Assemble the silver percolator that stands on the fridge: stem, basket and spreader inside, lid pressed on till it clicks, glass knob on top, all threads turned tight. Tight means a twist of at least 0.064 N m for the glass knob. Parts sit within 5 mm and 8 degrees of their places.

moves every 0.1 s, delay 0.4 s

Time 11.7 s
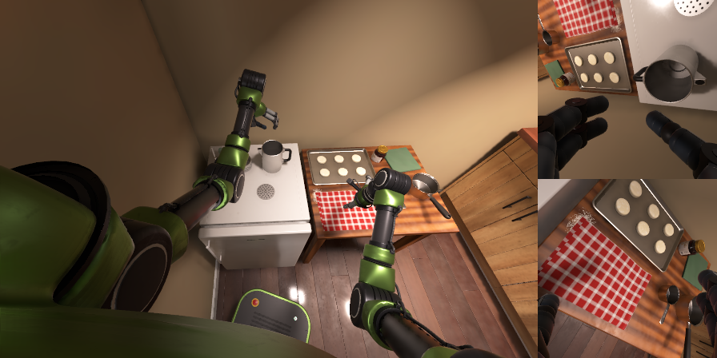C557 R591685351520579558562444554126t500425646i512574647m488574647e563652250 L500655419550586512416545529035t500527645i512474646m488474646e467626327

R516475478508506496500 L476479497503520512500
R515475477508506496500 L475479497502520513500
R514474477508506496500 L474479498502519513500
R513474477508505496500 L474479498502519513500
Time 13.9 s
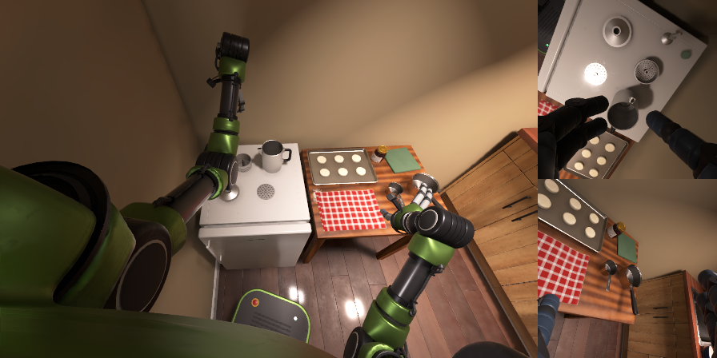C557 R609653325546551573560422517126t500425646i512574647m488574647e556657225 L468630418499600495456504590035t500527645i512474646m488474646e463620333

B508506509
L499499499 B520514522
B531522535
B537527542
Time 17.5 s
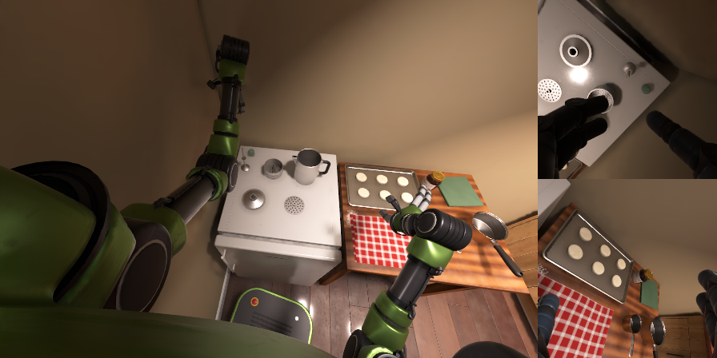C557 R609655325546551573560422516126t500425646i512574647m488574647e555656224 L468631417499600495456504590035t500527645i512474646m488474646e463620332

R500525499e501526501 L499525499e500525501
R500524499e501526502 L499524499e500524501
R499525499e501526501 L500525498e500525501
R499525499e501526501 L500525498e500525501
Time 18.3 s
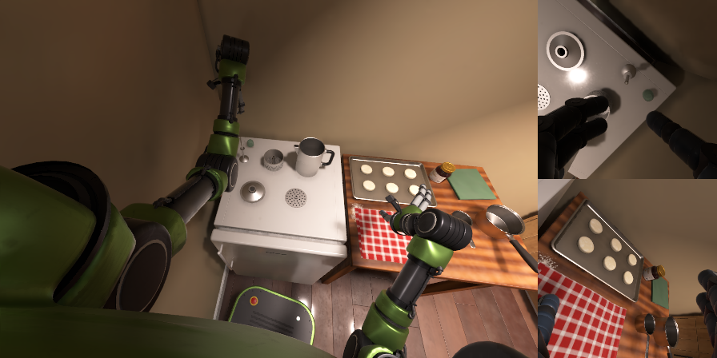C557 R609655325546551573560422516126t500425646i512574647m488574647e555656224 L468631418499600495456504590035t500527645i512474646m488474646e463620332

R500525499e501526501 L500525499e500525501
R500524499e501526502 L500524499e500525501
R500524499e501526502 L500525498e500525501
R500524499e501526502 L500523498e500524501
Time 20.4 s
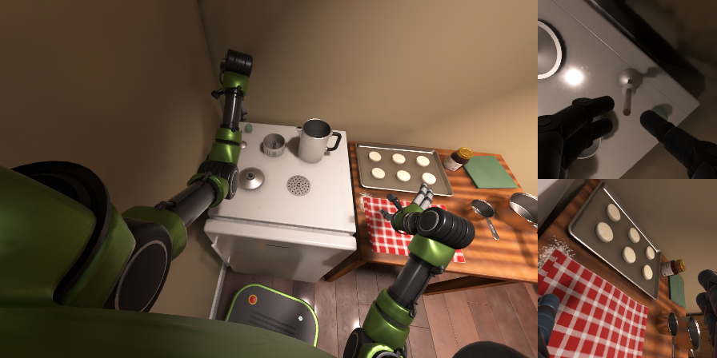C557 R609653325546551573560422517126t500425646i512574647m488574647e556657225 L469641417499600495456504590024t500520645i512480647m488480647e463625329

hold
hold
hold
hold
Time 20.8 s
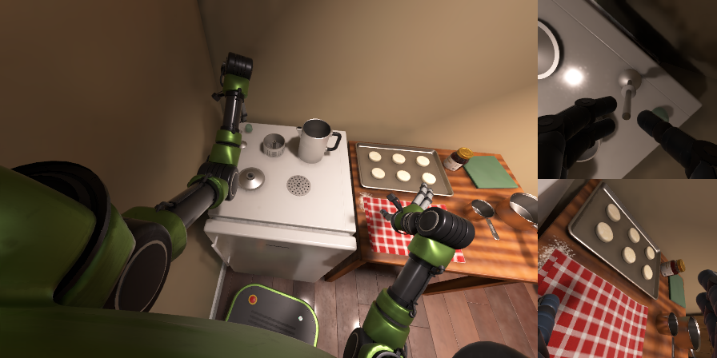C557 R609653325546551573560422517126t500425646i512574647m488574647e556657225 L469642417499600495456504590021t500519645i512481647m488481647e463626328

Lt500495500i500506500m500506500
hold
Lt500495500
Lt500495500i500506500m500506500
Lt500495500i500506500m500506500
Lt500495500i500506500m500506500
Lt500495500i500506500m500506500
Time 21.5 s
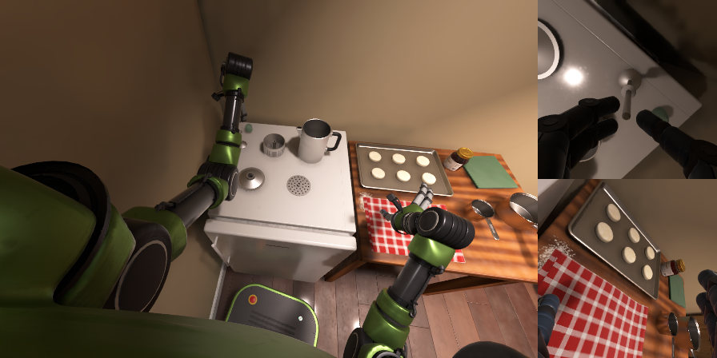C557 R609653325546551573560422517126t500425646i512574647m488574647e556657225 L469642417499600495456504590014t500516645i512485647m488485647e463626328

Lt500495500i500505500m500505500
Lt500495500
Lt500498498i500503498m500502498
Lt500496498i500505498m500504498
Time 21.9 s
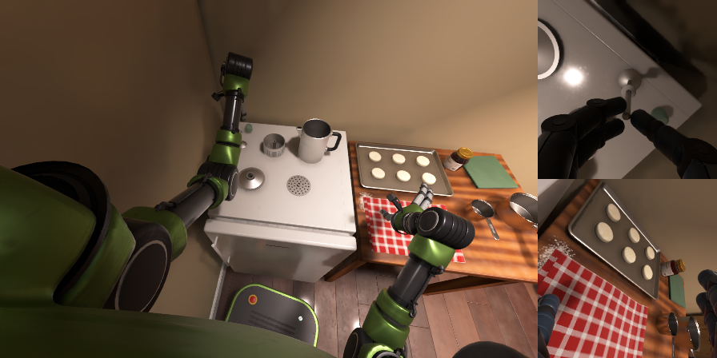C557 R609653325546551573560422517126t500425646i512574647m488574647e556657225 L469642417499600495456504590003t500511646i512491647m488491647e463626328

hold
L499499499
hold
L499496499
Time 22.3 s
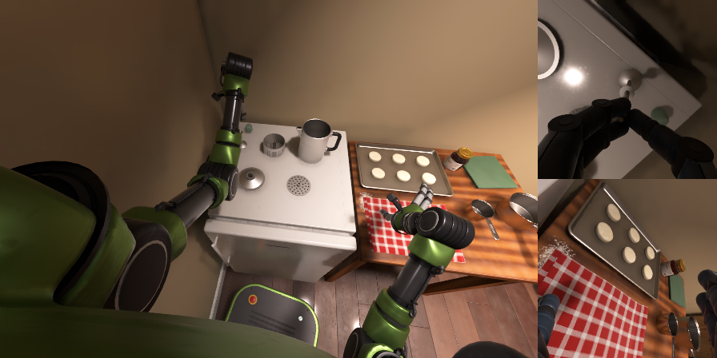C557 R609653325546551573560422517126t500425646i512574647m488574647e556657225 L469642417499600495456504590000t500507645i512495647m488495646e463626328

L500491499
L500485499
L500482499
L500482499
L500482499
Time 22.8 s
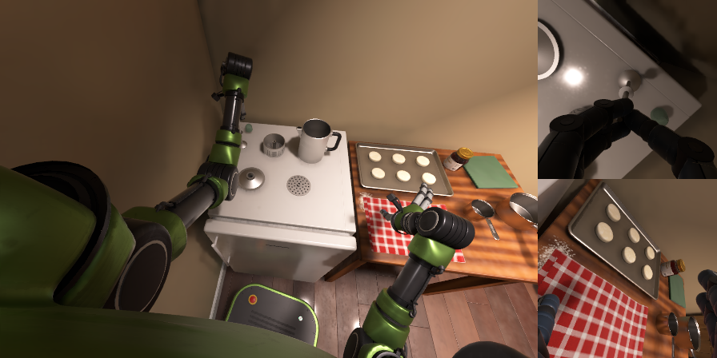C557 R609653325546551573560422517126t500425646i512574647m488574647e556657225 L469642417499600495456504590000t500506644i512497646m488497646e463626328

L500486499
L500491499
hold
hold
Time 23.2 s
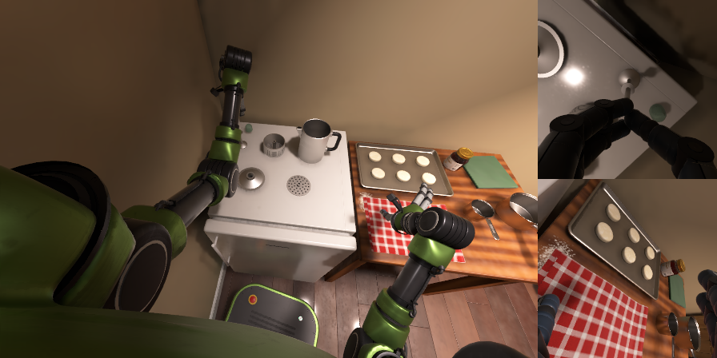C557 R609653325546551573560422517126t500425646i512574647m488574647e556657225 L469637417499600495456504590000t500506645i512497646m488497646e463623330

hold
hold
Lt500502500i500497500m500497500
Lt500509501i500490501m500490501
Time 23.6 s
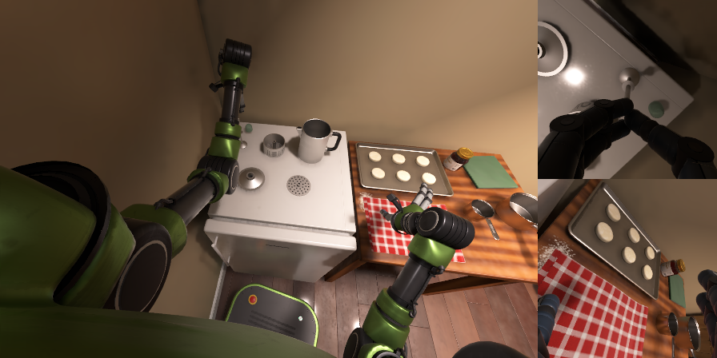C557 R609653325546551573560422517126t500425646i512574647m488574647e556657225 L469633417499600495456504590000t500506645i512497646m488497646e464622331

Lt500513501i500485501m500485501
Lt500512501
Li500491500m500491500
hold
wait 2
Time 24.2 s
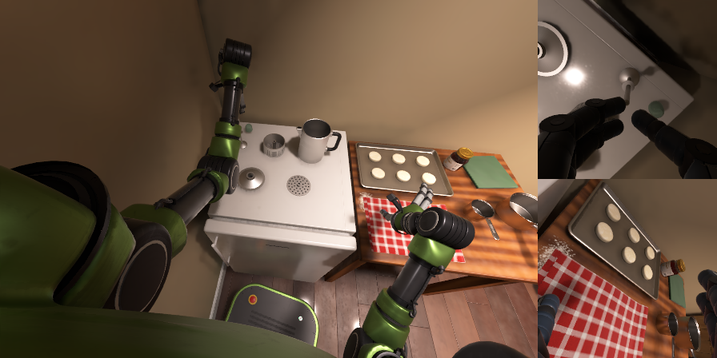C557 R609653325546551573560422517126t500425646i512574647m488574647e556657225 L469633417499600495456504590011t500515645i512487647m488487647e464622331

hold
L502510499
L503520499
L503526499
L502523499
L501515499
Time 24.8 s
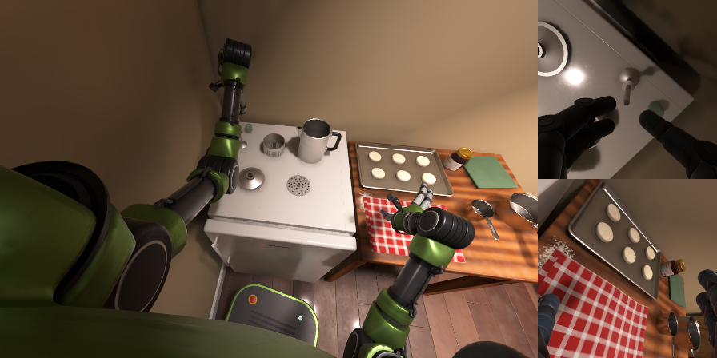C557 R609653325546551573560422517126t500425646i512574647m488574647e556657225 L469633417499600495456504590022t500520646i512481647m488481646e464622331

hold
hold
hold
hold
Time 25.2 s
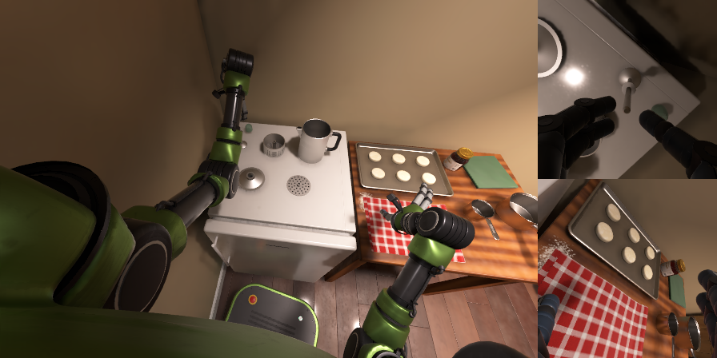C557 R609653325546551573560422517126t500425646i512574647m488574647e556657225 L470641417499600495456504590022t500520646i512481647m488481646e464625329

Lt500495500i500505500m500505500
hold
Lt500494500i500505500
Lt500494500i500506500m500505500
Lt500494500i500506500m500505500
Lt500494500i500506500
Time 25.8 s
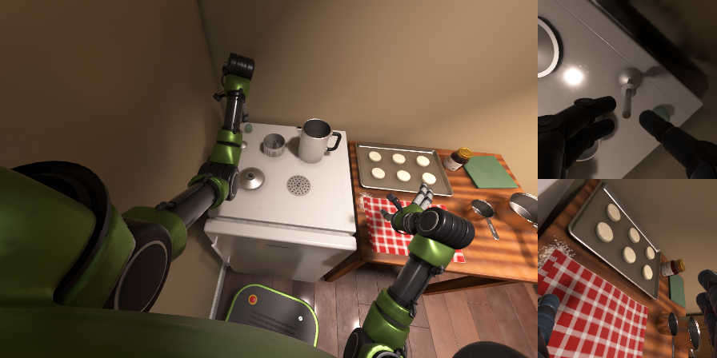C557 R609653325546551573560422517126t500425646i512574647m488574647e556657225 L470643417499600495456504590021t500519646i512481647m488481646e464625328

Lt500494500i500506500m500505500
Lt500497500i500506500m500505500
Lt500500499i500501499m500505500
Lt500498499i500503499m500502500
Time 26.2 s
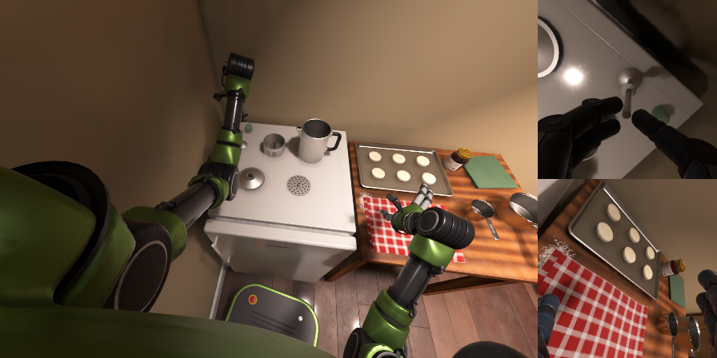C557 R609653325546551573560422517126t500425646i512574647m488574647e556657225 L470643417499600495456504590007t500512646i512488647m488487647e464625328

Lt500494498i500505498m500501499
hold
hold
Li500506498
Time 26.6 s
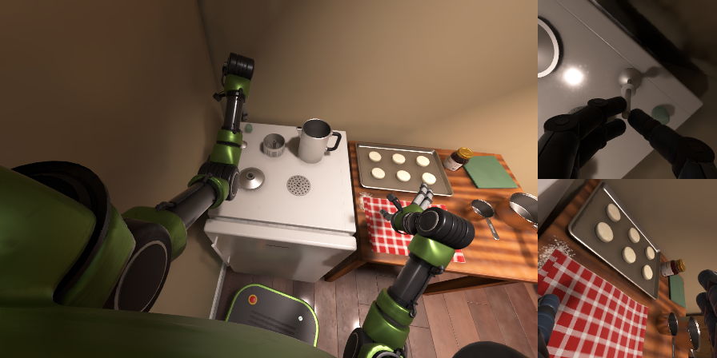C557 R609653325546551573560422517126t500425646i512574647m488574647e556657225 L470643417499600495456504590000t500509646i512491648m488493647e464625328

hold
hold
L503488498500501500500
L508475497
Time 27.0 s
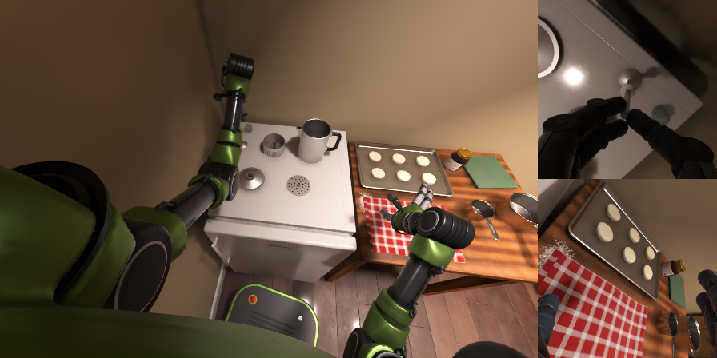C557 R609653325546551573560422517126t500425646i512574647m488574647e556657225 L470643417499600495456504590000t500507646i512490648m488494646e464625328

L516459496500503500500
L524451494500505500500
L530445493500506500500
L532445492500506500500
L535446492500507500500
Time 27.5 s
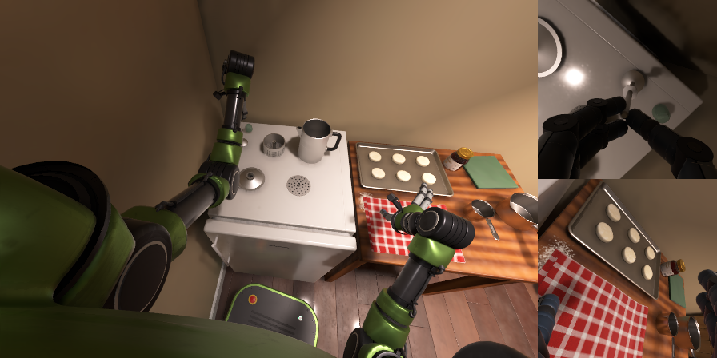C557 R609653325546551573560422517126t500425646i512574647m488574647e556657225 L471639417499600495456504590000t500507646i512490648m488494646e464624329

L538450491500508500500
L544455490500509500500
L549461489500509500500
L554469488500510500500
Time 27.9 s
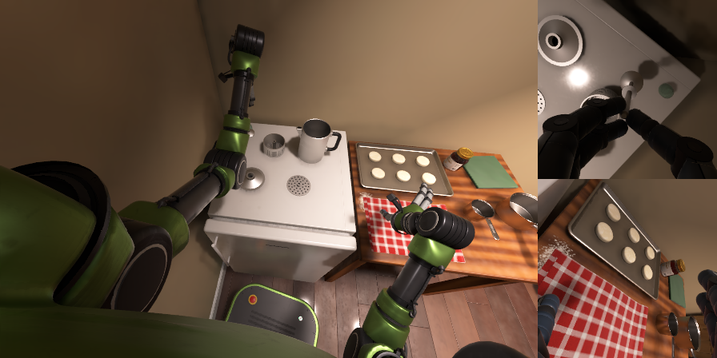C557 R609653325546551573560422516126t500425646i512574647m488574647e556657225 L481622415499600495462504592000t500507646i512490648m488494646e470617334

L557476488500511500500
L560483487500511500500
L561488487500511500500
L562492487500511500500
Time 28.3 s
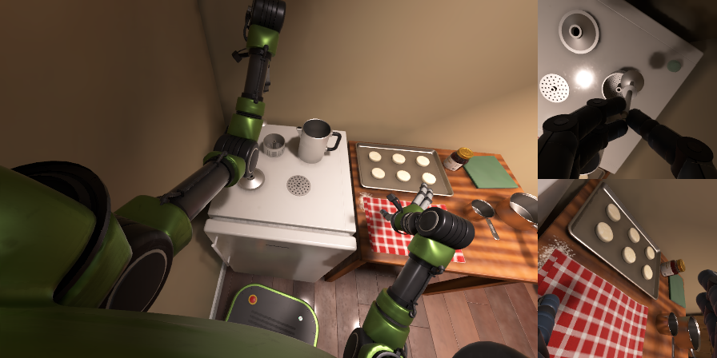C557 R609653325546551573560422516126t500425646i512574647m488574647e556657225 L495606412498600495472504596000t500507646i512490648m488494646e479607337

L561495487500511499500
L561498487500511499500
L559500487500510499500
L550503488500509500500
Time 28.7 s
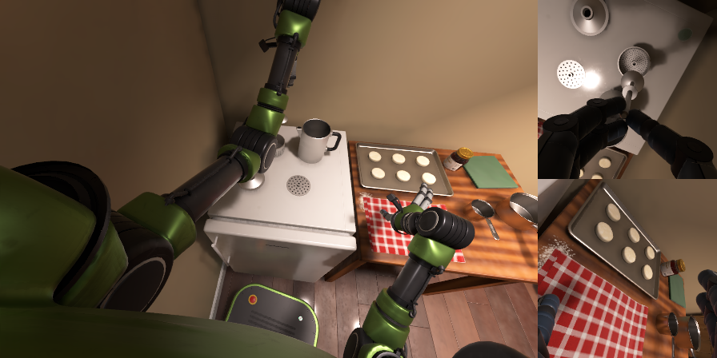C557 R609653325546551573560422516126t500425646i512574647m488574647e556657225 L516599407497600495485504599000t500507646i512490648m488494646e490600336

L538505491500506500500
L522504494500504499500
hold
hold
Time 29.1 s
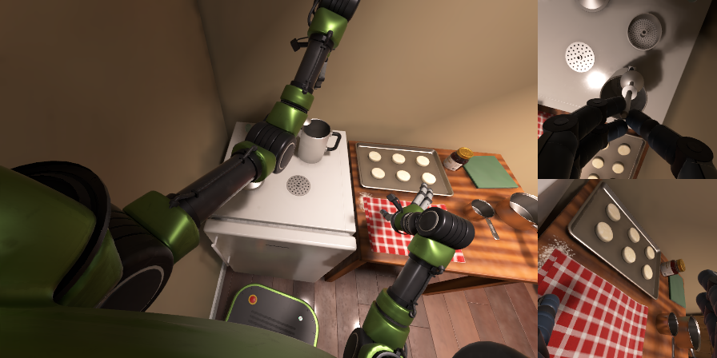C557 R609653325546551573560422516126t500425646i512574647m488574647e556657225 L538598403496600495498505600000t500507646i512490648m488494646e501594332

hold
Lt500497499i500507497
hold
hold
